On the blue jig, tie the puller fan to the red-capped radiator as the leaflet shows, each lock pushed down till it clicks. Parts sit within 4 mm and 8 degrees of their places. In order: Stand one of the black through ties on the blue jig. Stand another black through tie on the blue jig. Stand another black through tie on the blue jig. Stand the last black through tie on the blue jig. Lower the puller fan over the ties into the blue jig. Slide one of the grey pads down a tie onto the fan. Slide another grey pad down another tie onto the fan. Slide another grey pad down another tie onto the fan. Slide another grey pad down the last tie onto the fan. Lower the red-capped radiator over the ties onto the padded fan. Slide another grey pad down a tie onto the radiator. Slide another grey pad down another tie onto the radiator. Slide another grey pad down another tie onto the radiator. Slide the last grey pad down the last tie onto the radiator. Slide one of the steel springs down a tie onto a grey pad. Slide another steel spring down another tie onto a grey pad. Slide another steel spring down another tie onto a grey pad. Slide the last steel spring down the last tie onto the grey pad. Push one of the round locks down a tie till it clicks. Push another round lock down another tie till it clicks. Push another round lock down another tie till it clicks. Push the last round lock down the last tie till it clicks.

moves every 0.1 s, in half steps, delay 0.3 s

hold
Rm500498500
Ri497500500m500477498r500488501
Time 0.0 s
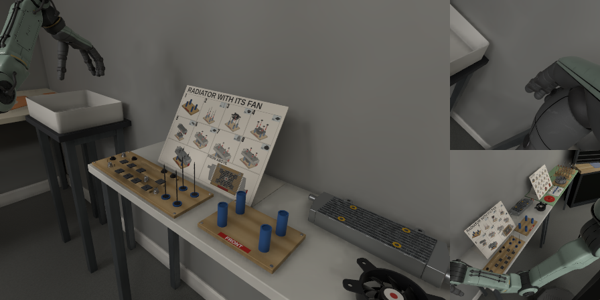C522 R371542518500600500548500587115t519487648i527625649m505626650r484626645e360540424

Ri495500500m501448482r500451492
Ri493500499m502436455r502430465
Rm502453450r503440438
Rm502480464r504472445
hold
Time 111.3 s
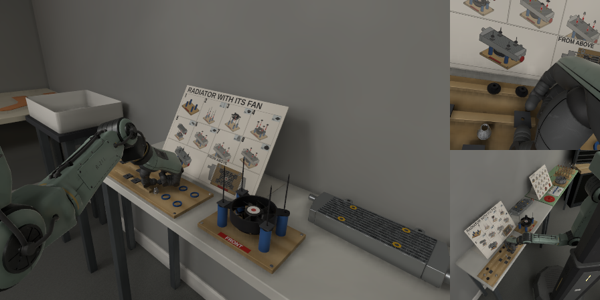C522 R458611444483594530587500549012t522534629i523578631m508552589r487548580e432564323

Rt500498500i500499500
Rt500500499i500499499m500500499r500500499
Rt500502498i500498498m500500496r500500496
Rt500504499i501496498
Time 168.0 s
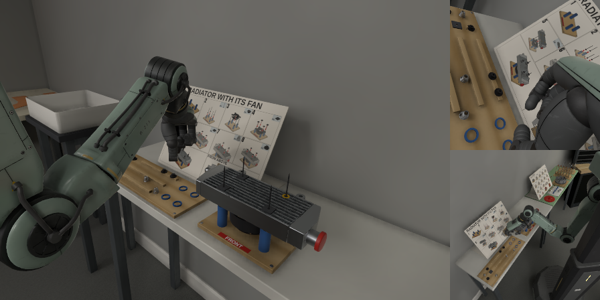C522 R471582432506600499499501600013t522534629i523580631m508552589r487548580e439563332

R427534570502466498500
R427534570502468498500
R425534568502470500500
R427534568502470500500
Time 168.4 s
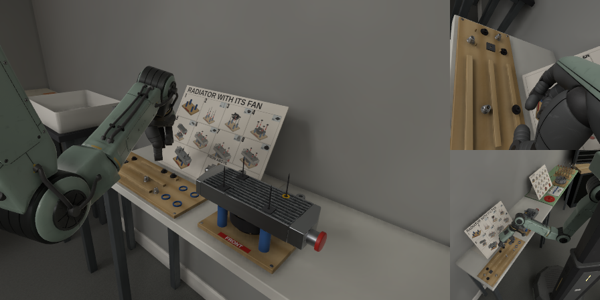C522 R455590447507600500473502596013t522534629i523580631m508552589r487548580e440561341

R427534570502472500500
R425532570502474500500
R427532570502478500500
R431532567502480500500
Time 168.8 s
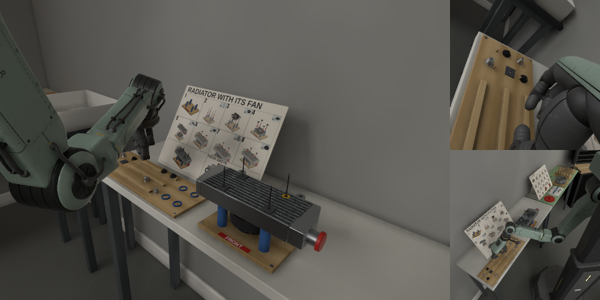C522 R438598462509600501451504587013t522534629i523580631m508552589r487548580e438557353

R441526555502484502500
R456518540502492502500
R476512525502496502500
R492504510
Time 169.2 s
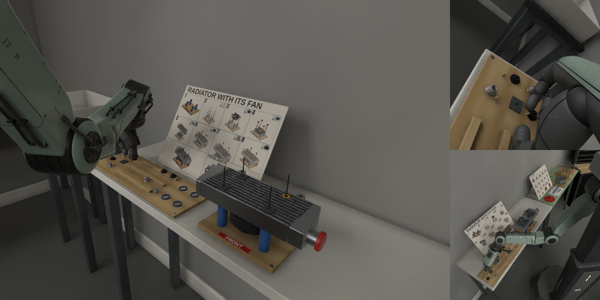C522 R422605477509600502437505578013t522534629i523580631m508552589r487548580e435550368

hold
R500500500502500500500
hold
R500500500
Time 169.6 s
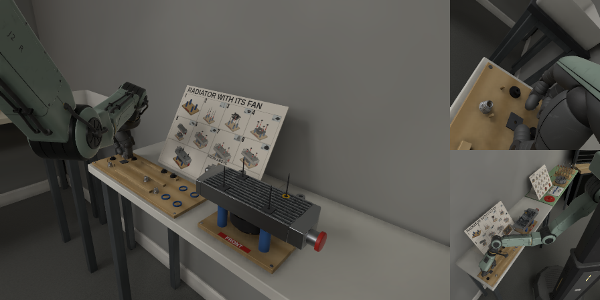C522 R418607482509600502435504576013t522534629i523580631m508552589r487548580e433546375

hold
R502506500
R500520500
R498526502
